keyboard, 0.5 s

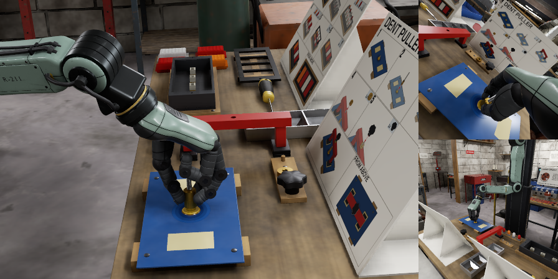R -57 478 908, -1 100 0, 98 1 20, 10, tips 19 41 149, 31 70 150, 8 70 149, -14 52 67. Camera 534, -2 39 92, 100 5 0

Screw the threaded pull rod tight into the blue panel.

> e27 x10
